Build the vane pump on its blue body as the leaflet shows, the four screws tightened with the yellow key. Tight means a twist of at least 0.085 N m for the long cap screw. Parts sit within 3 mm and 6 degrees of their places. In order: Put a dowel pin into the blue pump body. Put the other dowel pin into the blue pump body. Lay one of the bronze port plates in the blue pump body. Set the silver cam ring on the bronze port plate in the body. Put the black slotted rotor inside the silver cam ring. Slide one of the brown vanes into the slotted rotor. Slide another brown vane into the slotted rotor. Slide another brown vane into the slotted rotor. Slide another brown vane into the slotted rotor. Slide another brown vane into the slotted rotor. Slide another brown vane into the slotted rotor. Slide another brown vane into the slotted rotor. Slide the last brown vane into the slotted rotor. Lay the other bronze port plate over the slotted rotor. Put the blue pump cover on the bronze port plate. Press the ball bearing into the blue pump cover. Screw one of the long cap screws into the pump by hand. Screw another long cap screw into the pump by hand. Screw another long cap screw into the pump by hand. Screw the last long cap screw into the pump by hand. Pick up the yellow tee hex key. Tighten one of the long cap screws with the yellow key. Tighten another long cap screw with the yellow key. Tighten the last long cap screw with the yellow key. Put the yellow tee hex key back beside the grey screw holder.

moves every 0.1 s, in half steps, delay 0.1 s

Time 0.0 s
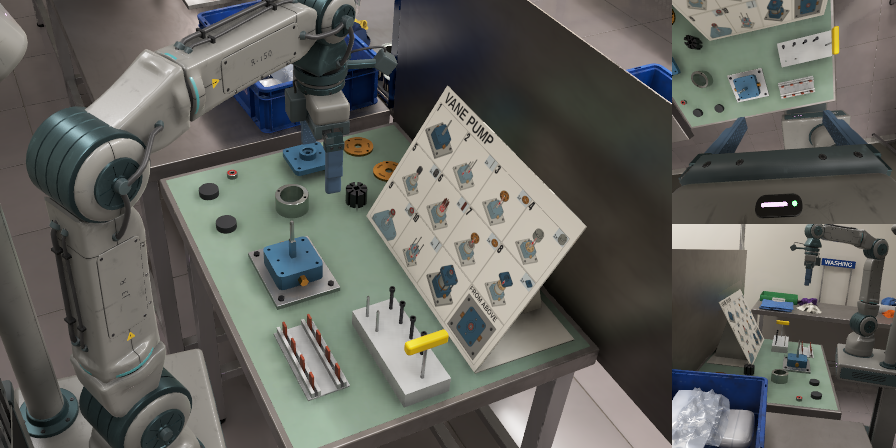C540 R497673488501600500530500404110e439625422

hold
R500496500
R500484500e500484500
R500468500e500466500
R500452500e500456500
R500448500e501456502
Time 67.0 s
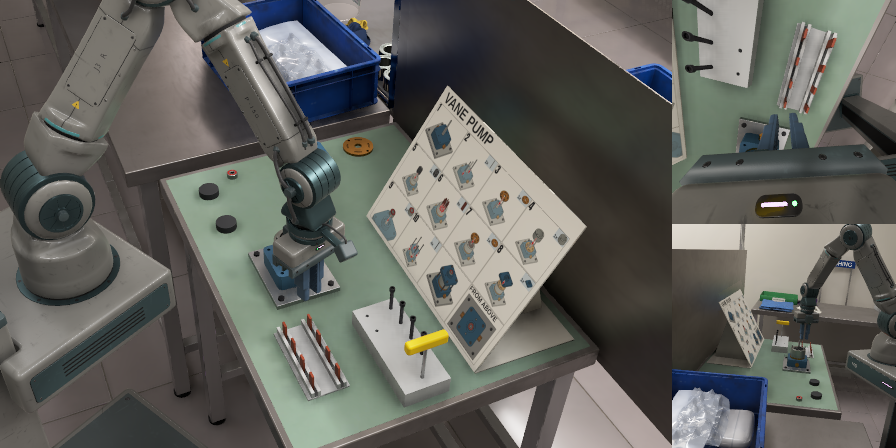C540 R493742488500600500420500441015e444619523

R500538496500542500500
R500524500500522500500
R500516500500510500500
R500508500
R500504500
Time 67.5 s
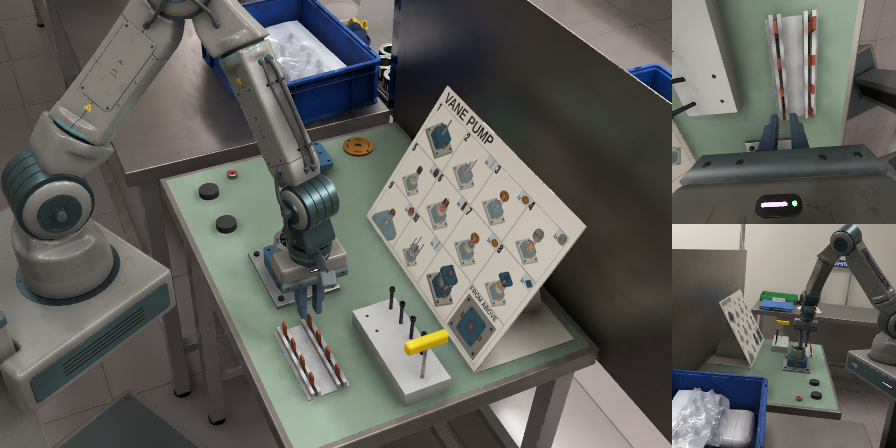C540 R493749487500600500409500459015e449623525

hold
hold
hold
R500512500
R500524500499498498500
R500520500
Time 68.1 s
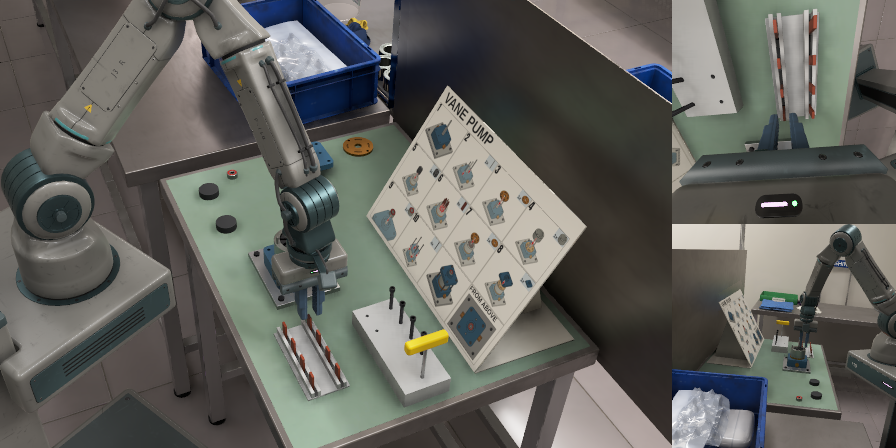C540 R493750488500600500409500459015e450624525

hold
hold
R500500500
R500500500500500500485
hold
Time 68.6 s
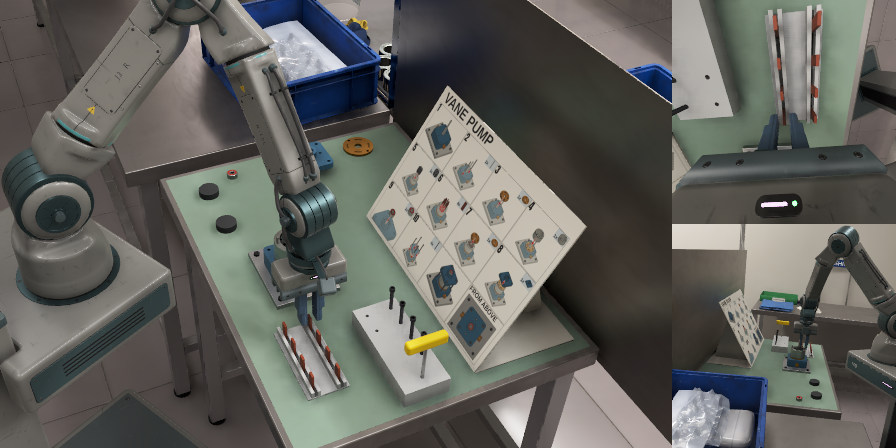C540 R493752487501600500409500458015e452625524

hold
hold
R500496500
R500478500e487492510
R500454500
R498426505500492500500
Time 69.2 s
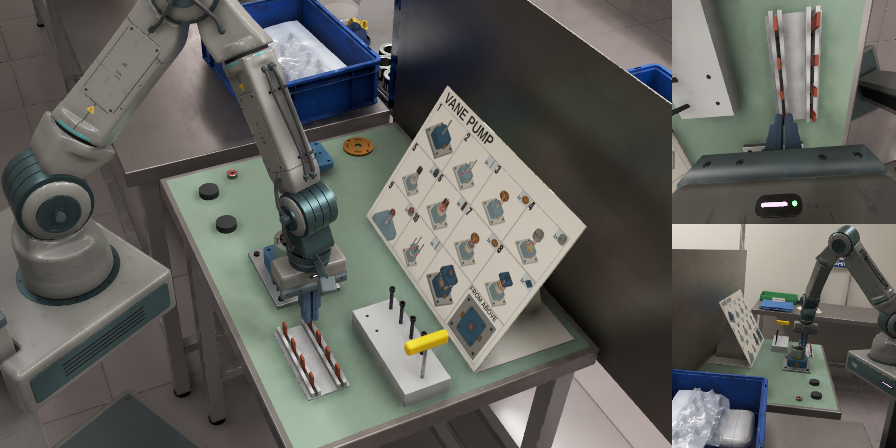C540 R493749487501600500409500458003e449623526

R497410512501482502500
R495414537501476502500
R492430565500474500500
R487456589498472501500
R484480597498472501500
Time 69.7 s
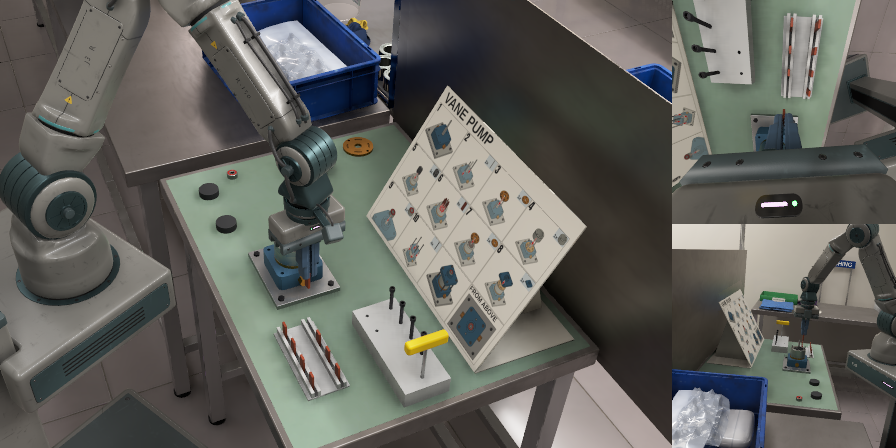C540 R492730495501600500417501445003e433613526

R488496591501476502500
R490504577503480501500
R492508556502486499500
R494510540500490500500
R496512526
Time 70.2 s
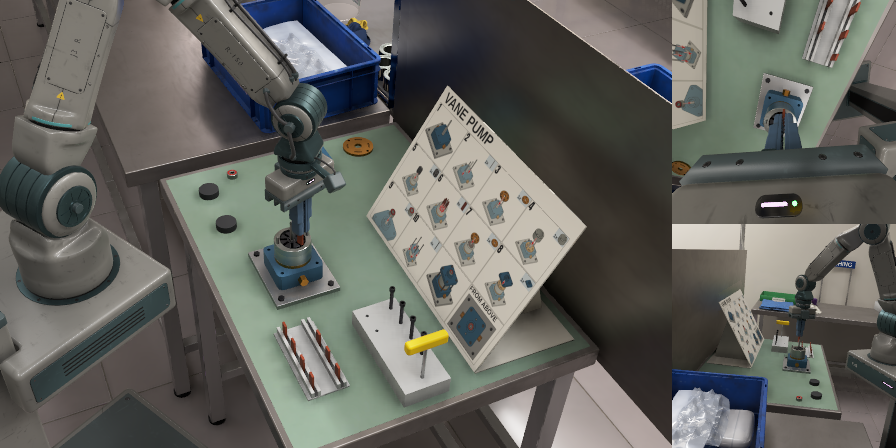C540 R488728516500600500429500429003e424611531

R498514514500498500500
R500512504
R500508500
R500504500
hold
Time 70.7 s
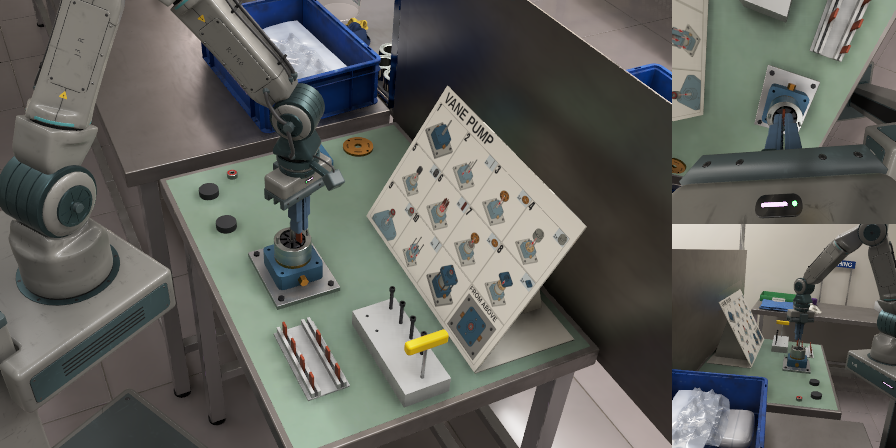C540 R488732520500600500431500427003e425612533

hold
R498502501500498500500
R498506501
R498508501
R500508500
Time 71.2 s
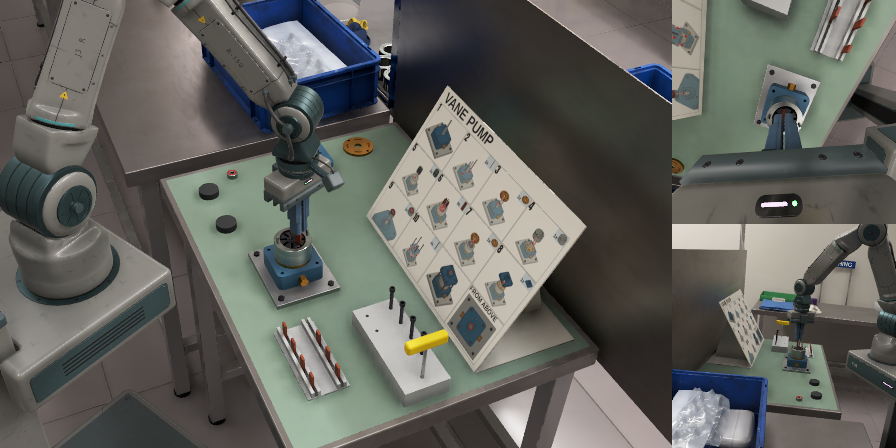C540 R487732520500600500432500427003e425612533

R500506500
hold
hold
hold
R500512500
R500524500
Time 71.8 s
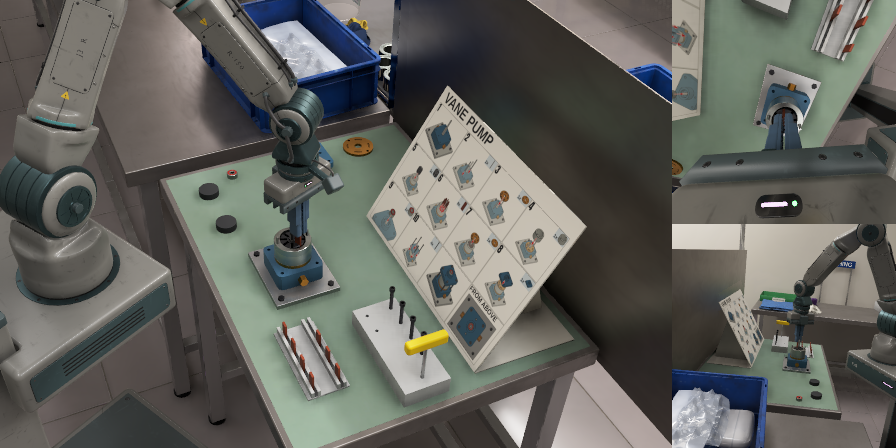C540 R487733520500600500432500427003e426613533

R500530500
R500526500
R500516500
hold
hold
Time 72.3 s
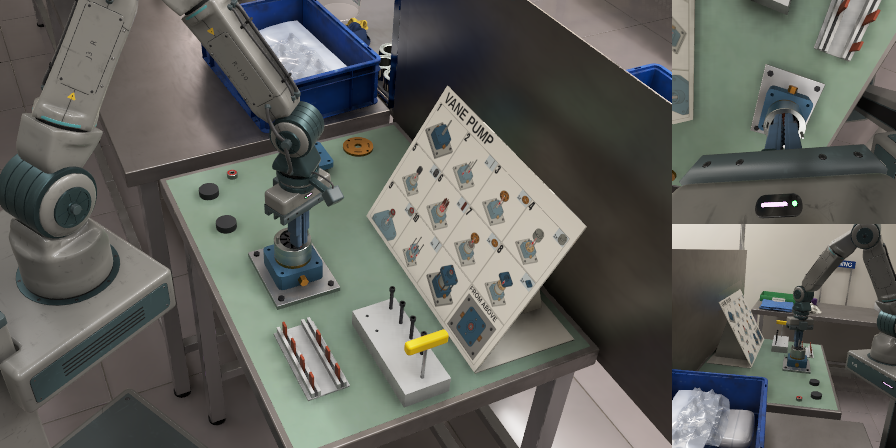C540 R487740520500600500432500427003e430616535

hold
R500500500500500500510
R500500500500500500507
hold
hold
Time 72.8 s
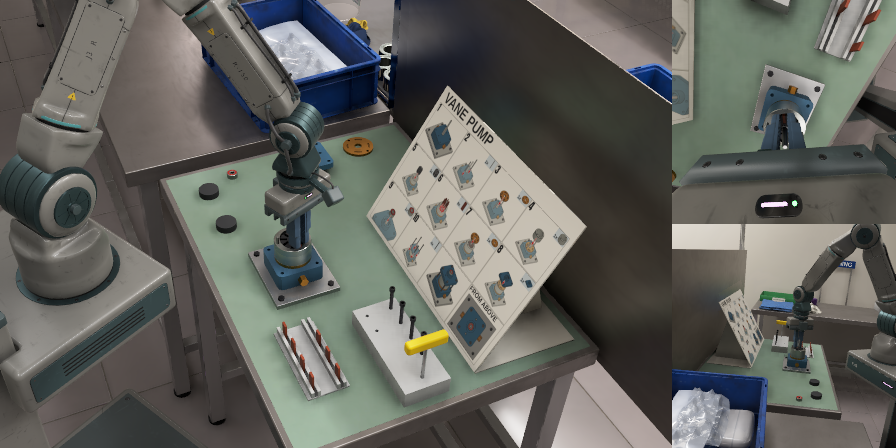C540 R487740520500600500432500427010e430615535

R500486500
R500464500e472488497
R497448484500502500505
R495446459500508500500
R493458429500516500500
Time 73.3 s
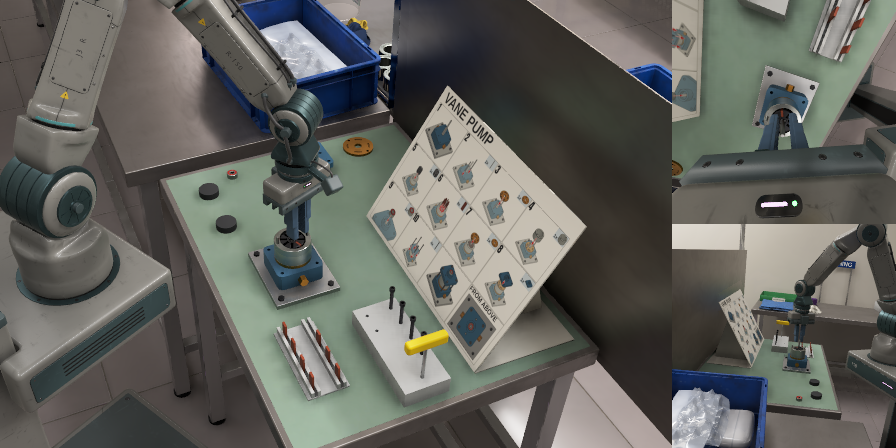C540 R487732518500600500431500428015e426613534

R487478407500522500500
R484500395500524500500
R485516393500524500500
R490536404500526500500
R492562423498526501500
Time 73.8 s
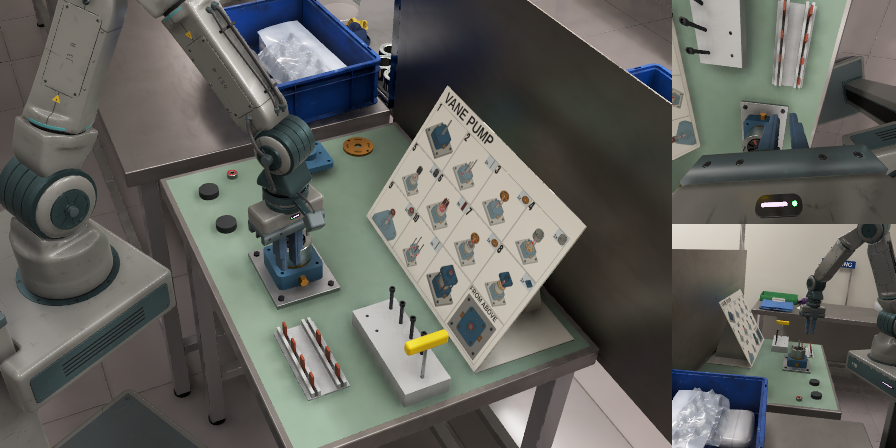C540 R484730493501600500418501443015e426610524

R494574446498522501500
R496568471500516500500
R497552488500512500500
R498536496500508500500
R500524500
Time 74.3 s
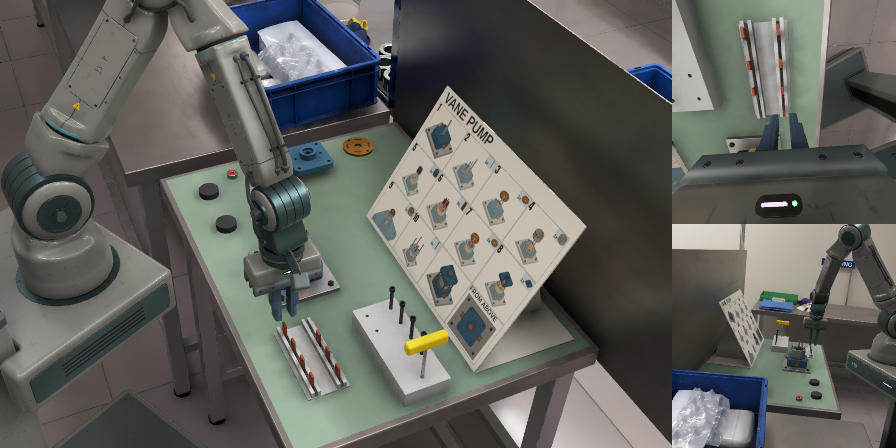C540 R483747483500600500409500458015e445618521

R500514500500502500500
R500506500
hold
hold
R500514500
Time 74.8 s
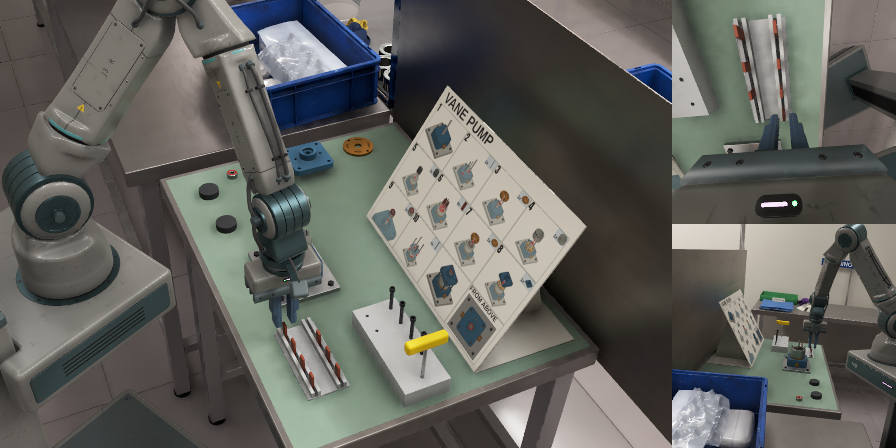C540 R483749483500600500409500459015e446619520

R501526502499500498500
R500520500
R500506500
hold
hold
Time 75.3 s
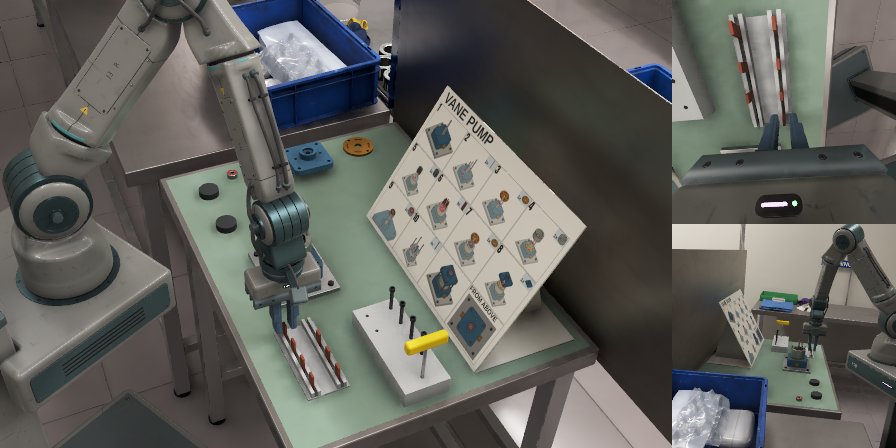C540 R483752483500600500409500459015e449621520

R500500500500500500485
hold
hold
hold
R500496500
R500478500
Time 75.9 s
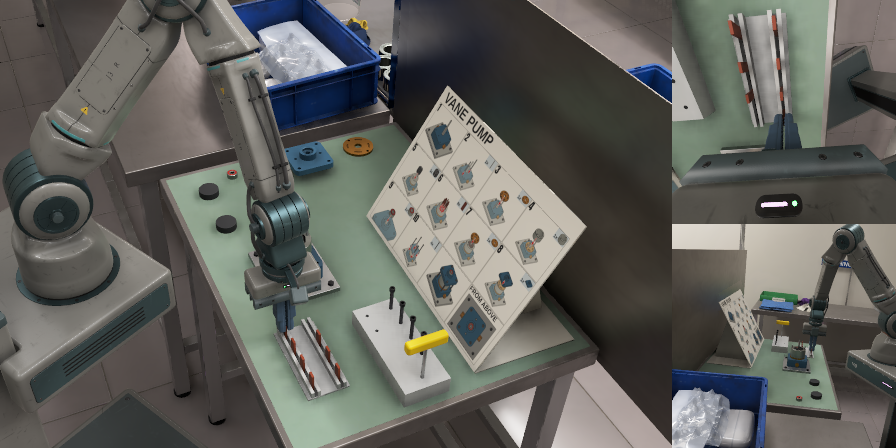C540 R483752483500600500409500459003e449621520

R500456500500496500500
R500432504500478500500
R501416513500458500500e429458503
R505416535501444502500
R510430561501436502500
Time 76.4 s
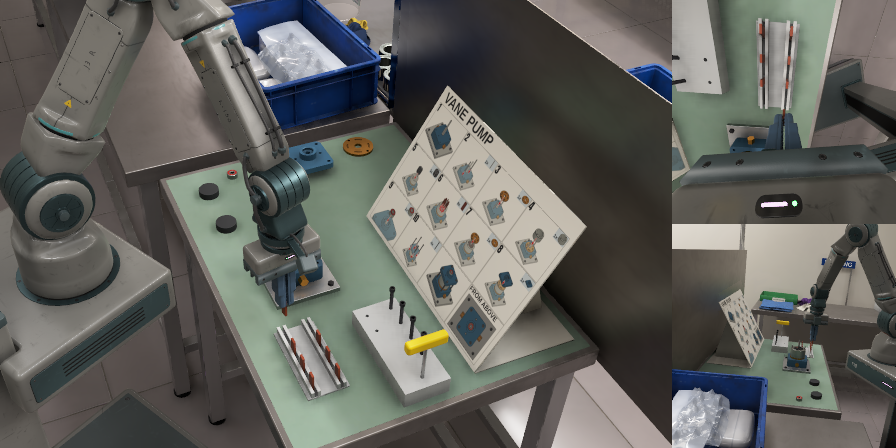C540 R483735486501600500423501436003e433612520

R514454581498432501500
R515474594500432500500
R516490600500434500500
R517498598500436500500
R514502586502444499500
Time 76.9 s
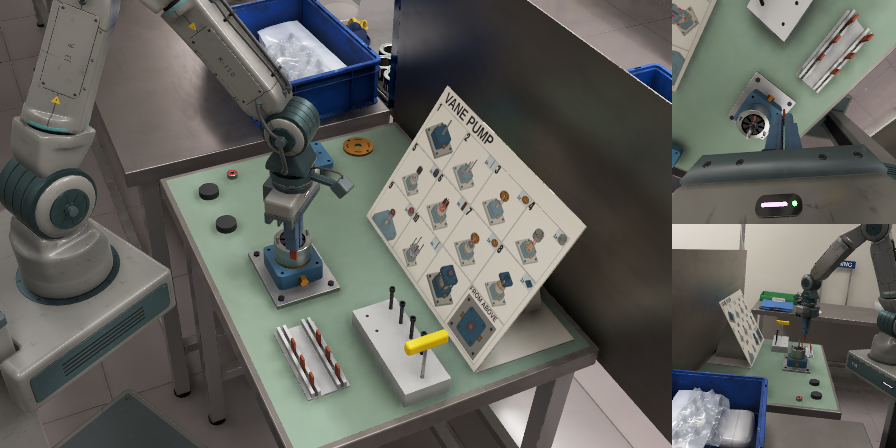C540 R487728510500600499474499404003e424609523

R511506569503454501500
R508508549501466502500
R506512534500476500500
R503512521502488499500
R500512511502494499500
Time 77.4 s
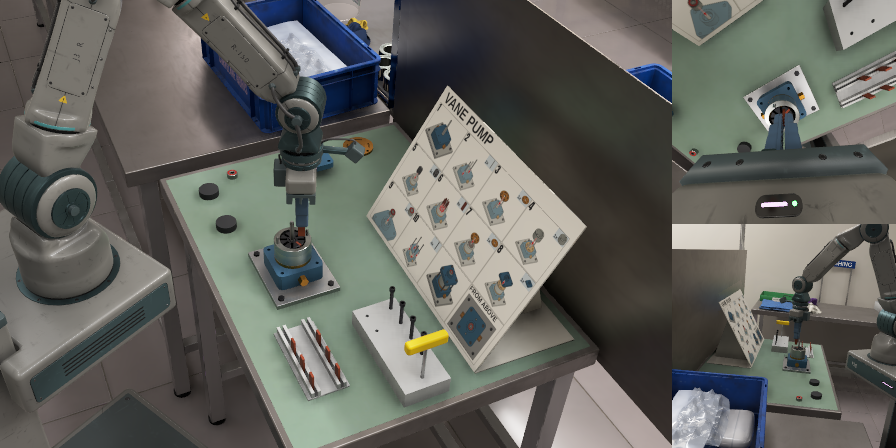C540 R489730523500600500502500400003e425610526

R502510504
R501508502
R500504500
hold
hold
R499504498
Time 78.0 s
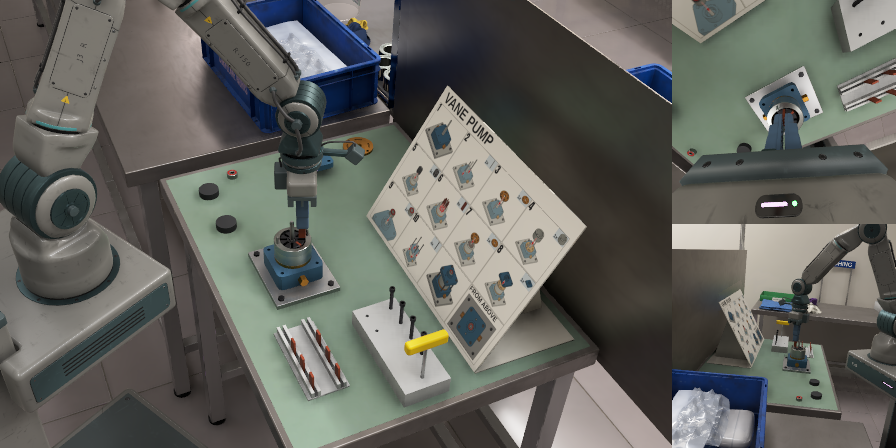C540 R489732524500600500503500400003e427611527

R497506497497502499500
R497508499
R500508500
hold
hold
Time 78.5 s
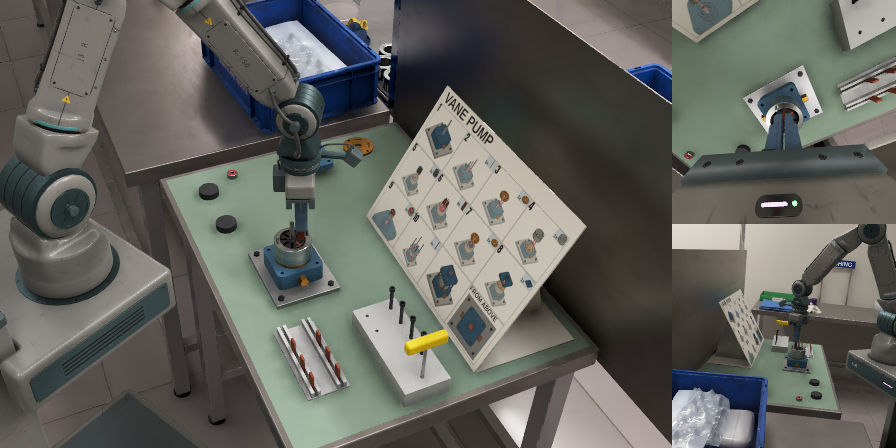C540 R489734523501600499503499400003e428611528

hold
R500508500
R500516500
R500514500
hold
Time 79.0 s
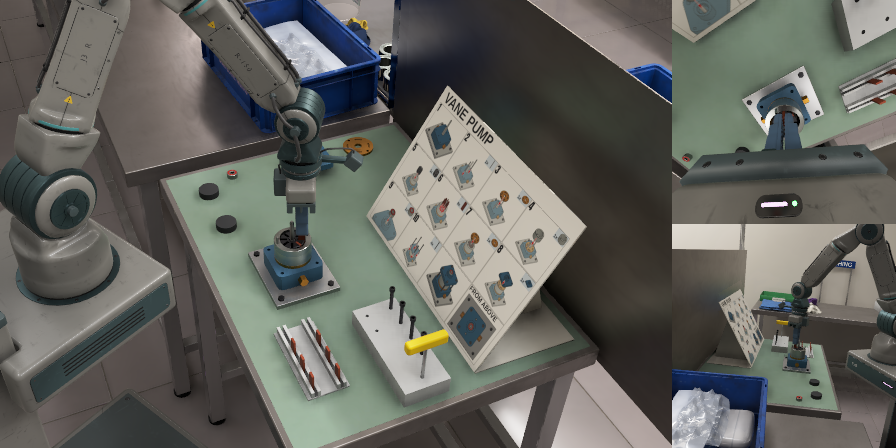C540 R489736523501600499503499400003e429612529

hold
hold
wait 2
R500500500500500500510
R500500500500500500507
R500496500
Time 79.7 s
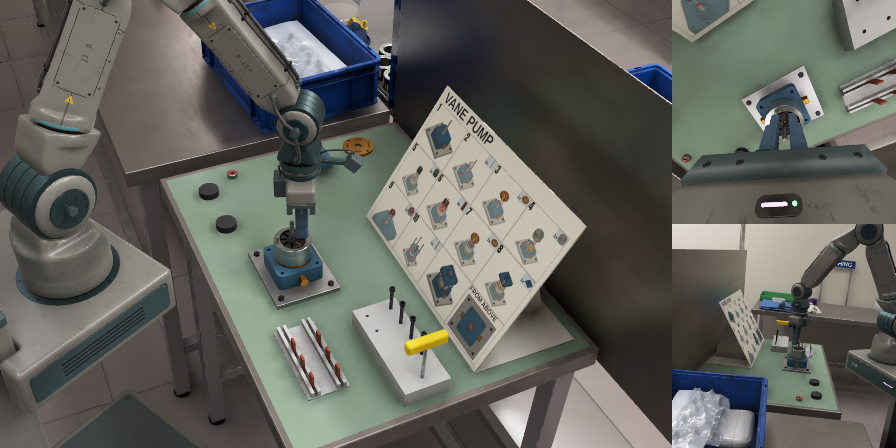C540 R489736523501600499503499400010e429612529

R499476498
R502456490500504500505
R507458456500524500500
R514472417500548500500
R519488395503562501500
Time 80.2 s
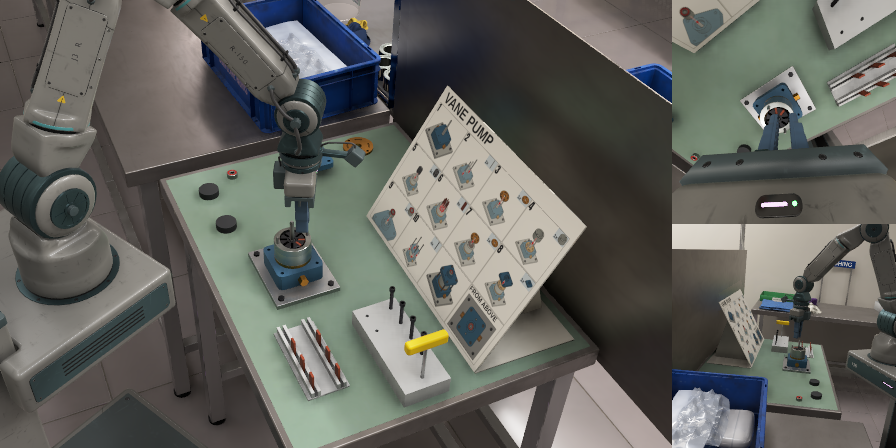C540 R490728514501600499485499401015e426610524

R520498391503568501500e534512492
R519510389500568500500
R517522394498568501500
R515546406498568501500
R514566424500566500500
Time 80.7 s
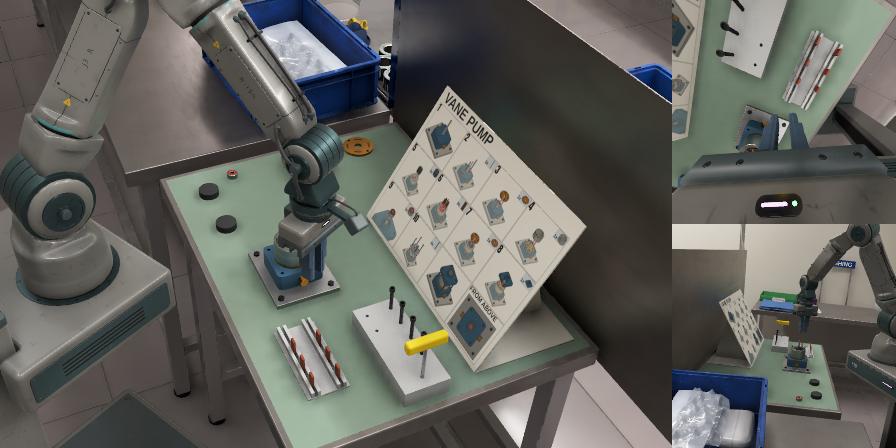C540 R495731489500600500435500424015e436613522

R509572452500556500500
R504564474499542498500
R500546491499528498500
R499530498500516500500
R500520500500508500500
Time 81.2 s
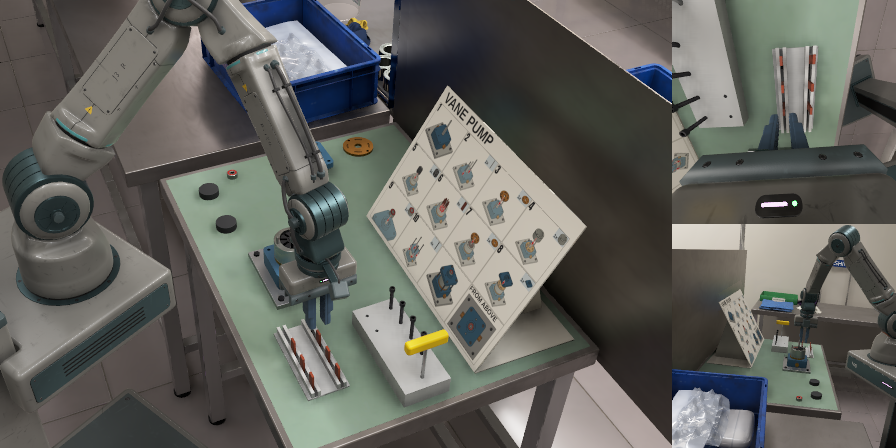C540 R496747479500600500410500457015e452624522

R501512502
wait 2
R500500500
hold
R500502500
R500514500
R499524498
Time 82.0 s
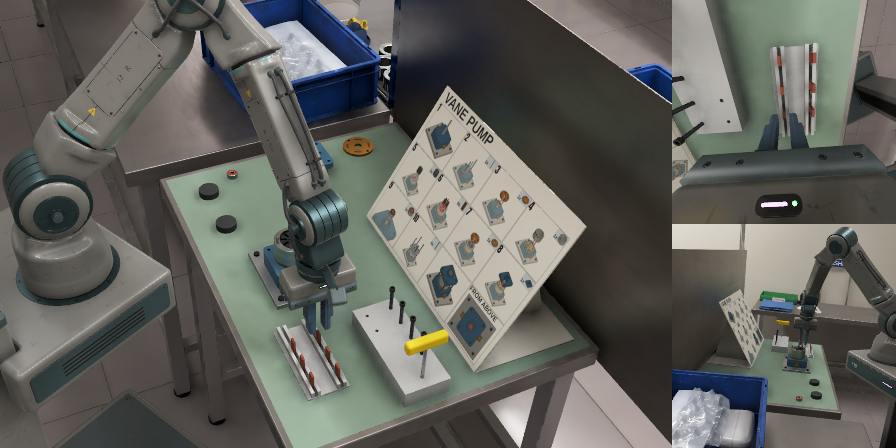C540 R496749479500600500409500459015e455626521

R499520498
hold
hold
hold
R500500500500500500485
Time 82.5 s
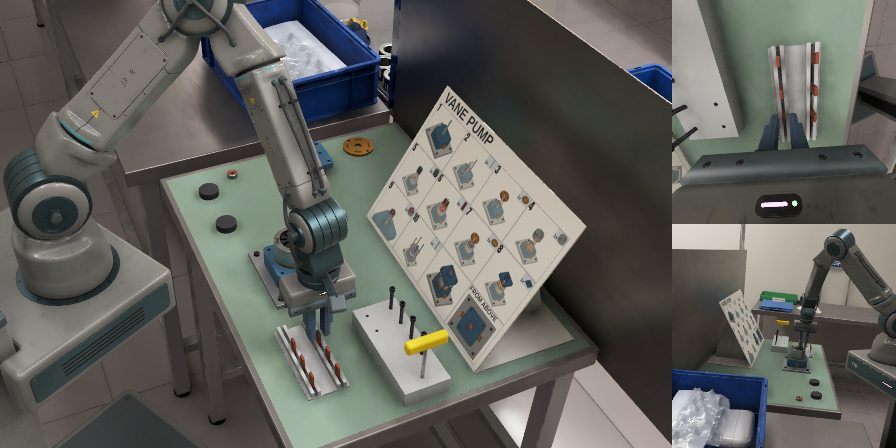C540 R496753479500600500409500458015e456627521

hold
hold
hold
R500496500
R500476500
R500450500500504500500
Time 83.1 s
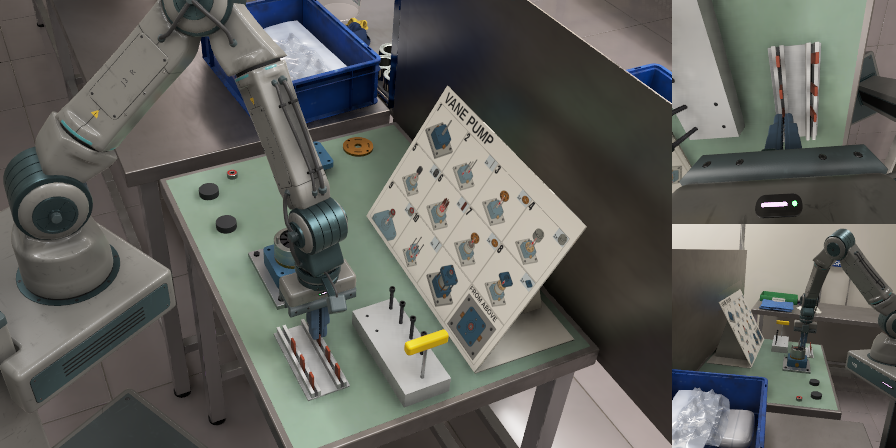C540 R496752479500600500409500458003e455626521

R500420500500520500500
R499400503500536500500e442466532
R498392514498546501500e436468537
R494398531499550503500e432470539
R488430562501552502500e436482548
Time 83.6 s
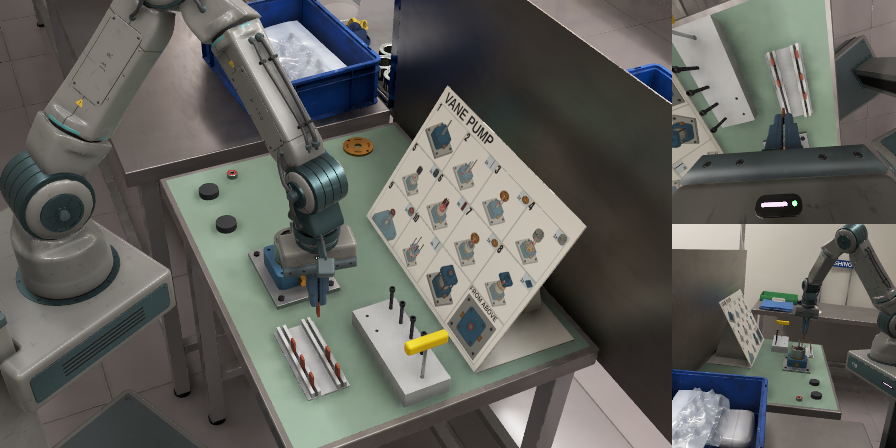C540 R496731480501600500402501480003e443619526

R484466592500554500500e440494562
R483490610498554501500
R480498614501552502500
R479500612501552502500
R480502607500552500500
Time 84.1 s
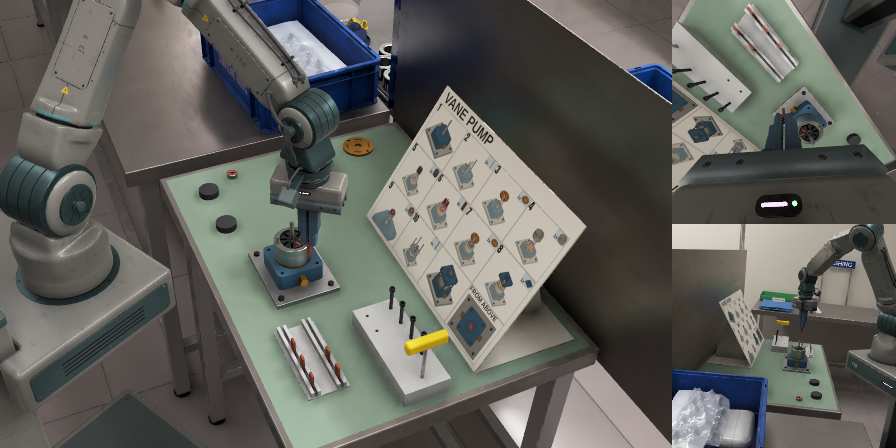C540 R491721507500600500405500532003e424618546

R482512598500548500500
R486524578500542500500
R492534547500532500500
R496538521502524499500
R500532504502514499500
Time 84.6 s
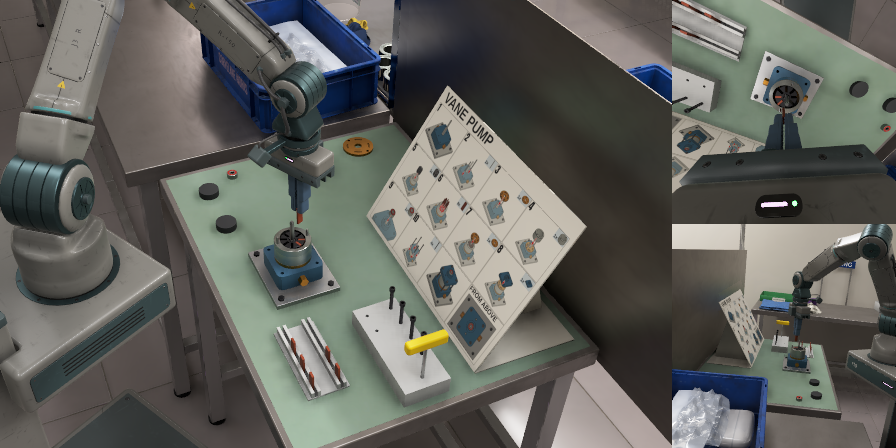C540 R488727527500600499424501564003e418625559

R500522500500506500500e512516512
R500514500500502500500
R500510500
hold
hold
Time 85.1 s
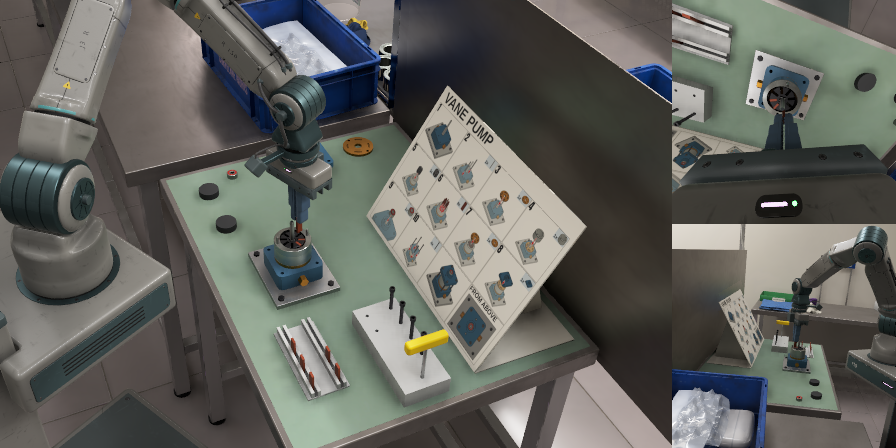C540 R488732527500600500427500568003e420628560

hold
R499504498
R497506497
R497508499
R500508500
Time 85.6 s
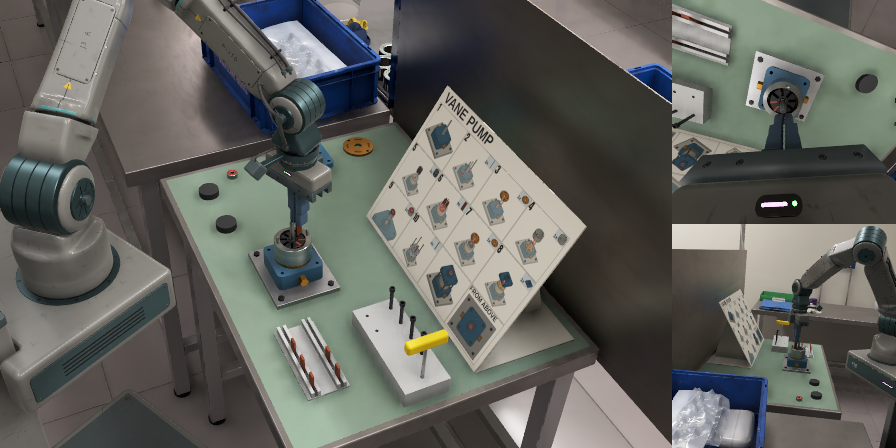C540 R487733526500600500427500568003e420628560

R500506500
hold
hold
R500510500
R500516500
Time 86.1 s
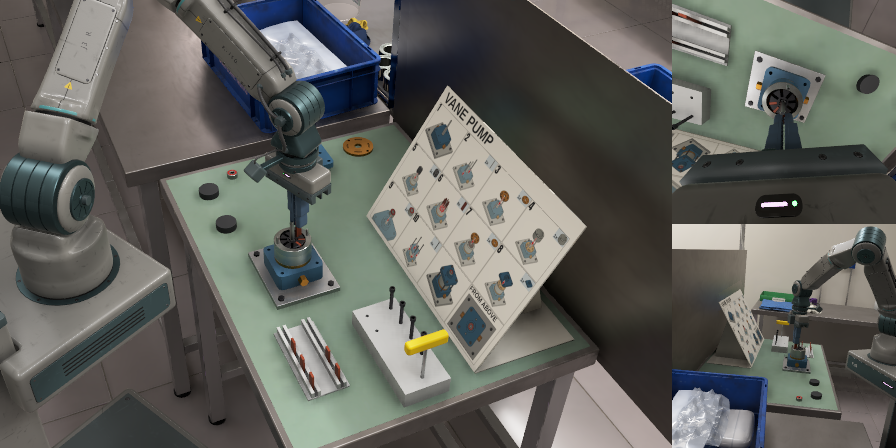C540 R487734526500600500427500568003e421628561

R499512498
R499504498
hold
hold
R500500500498500501510
R500500500498500501507
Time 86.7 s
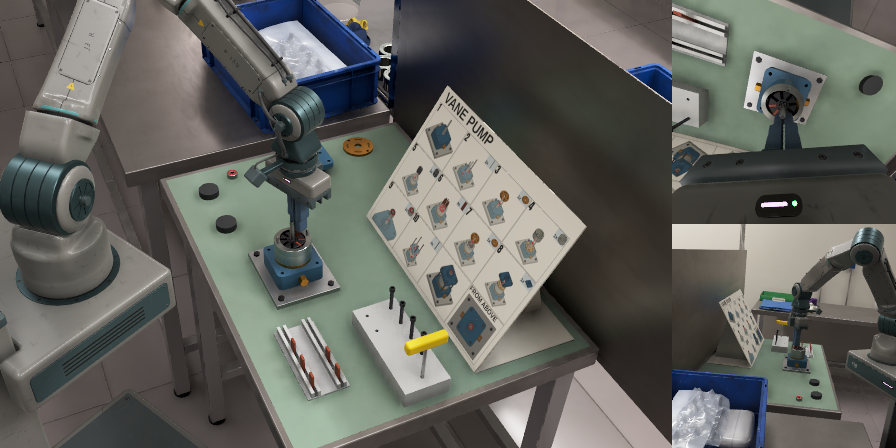C540 R487736526500600500427500568003e422629561

hold
hold
R500486500
R500462500
R500436496
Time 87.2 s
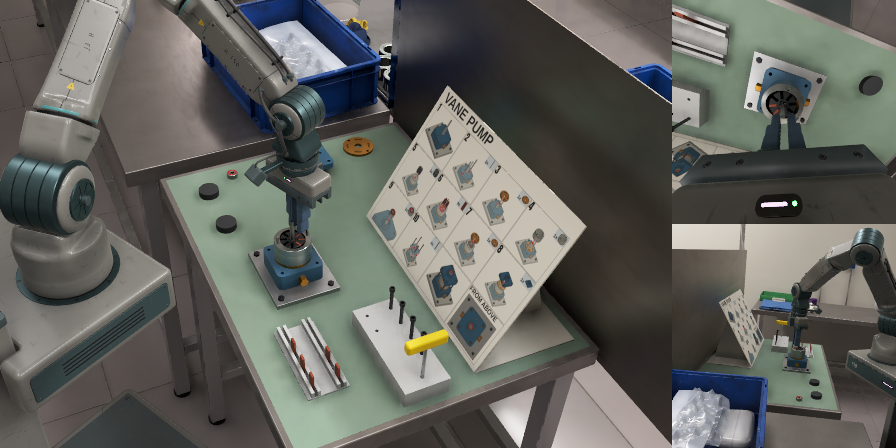C540 R487734526500600499427501568010e420628560

R500414489500498500500
R498422461500484500505
R498456422500464500500
R499484393501452502500
R499496384501446502500
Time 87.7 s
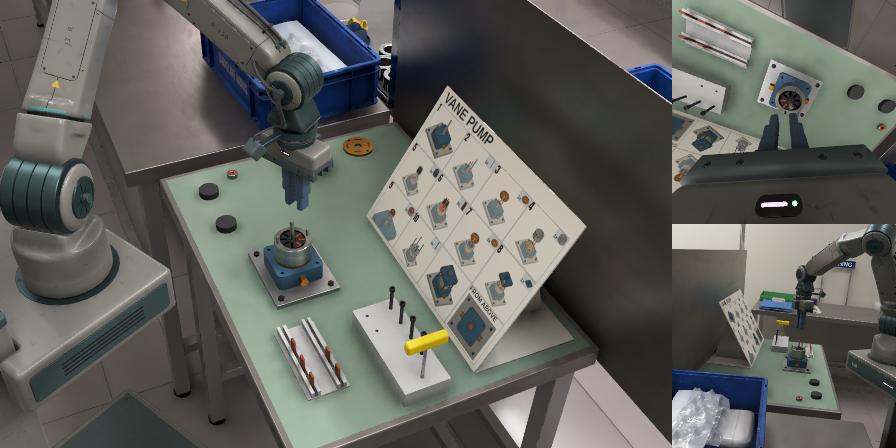C540 R487718518500600499419501558015e416619552

R497502385500446500500e540472421
R496510386500446500500e541480425
R498528392500446500500e550490430
R498548400500444500500e562500433
R498570420500444500500e572512444
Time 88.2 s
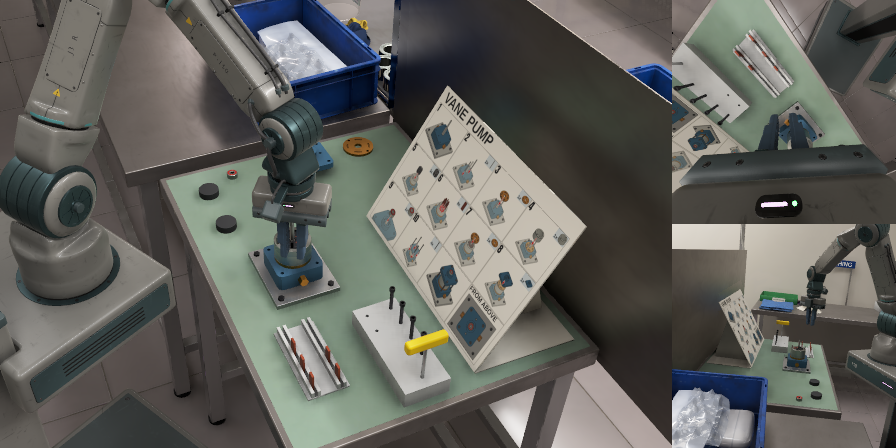C540 R486722485500600500400500508015e431613527

R500590445499446498500e576524453
R500594470499452498500
R499582487500458500500
R498562496500470500500
R500542500499482498500
